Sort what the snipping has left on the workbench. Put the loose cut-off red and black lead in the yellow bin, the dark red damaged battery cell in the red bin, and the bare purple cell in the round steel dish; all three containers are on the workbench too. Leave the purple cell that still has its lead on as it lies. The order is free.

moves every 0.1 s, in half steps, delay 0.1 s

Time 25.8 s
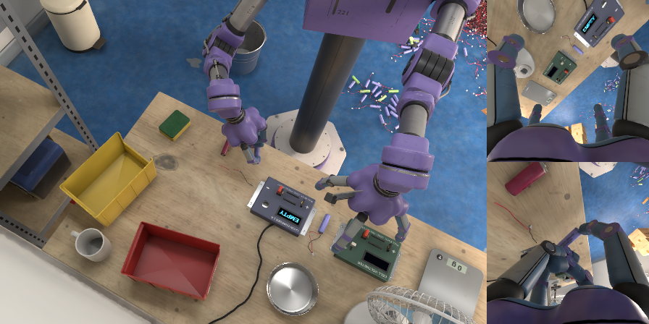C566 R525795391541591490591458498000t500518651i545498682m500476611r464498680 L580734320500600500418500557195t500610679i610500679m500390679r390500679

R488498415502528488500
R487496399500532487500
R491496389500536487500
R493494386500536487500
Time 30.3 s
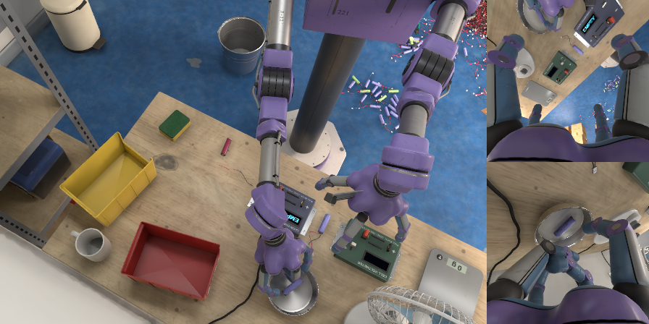C566 R545792290532584456553446435000t500517654i552500679m500476611r448500679 L580734320500600500418500557195t500610679i610500679m500390679r390500679

R459480591505488507500t500505493
R457492597506486508500t500505494
R459502601508484509500t500505493
R456506601510484510500
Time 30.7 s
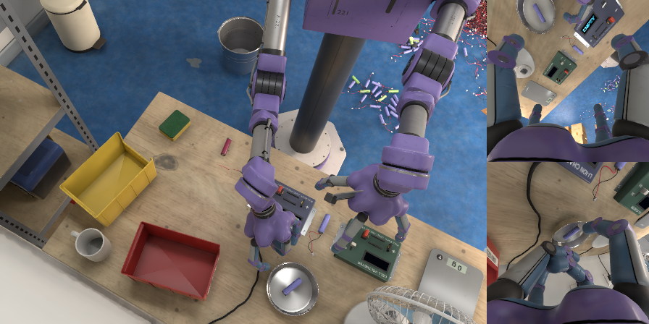C566 R537786308530587460560450438000t500518652i552500679m500476611r448500679 L580734320500600500418500557195t500610679i610500679m500390679r390500679

R456508601510484510500t500505495
R454510602508484509500t500504496
R456510604508484509500t500504497
R457510602511484509500t500504497
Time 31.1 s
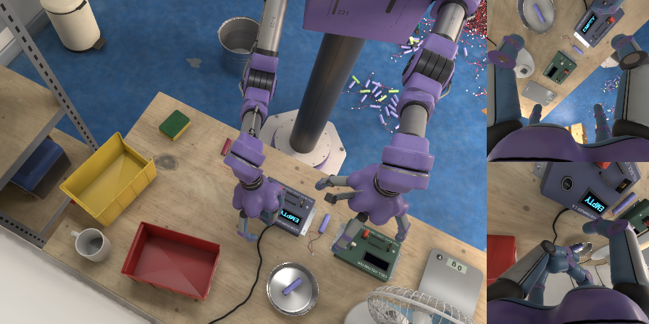C566 R528788330527590466570458443000t500517653i552500679m500476610r448500679 L580734320500600500418500557195t500610679i610500679m500390679r390500679

R456508601511484509500t500505496
R456510601508484509500t500506493
R454510602505484509500
R454510602504484508500
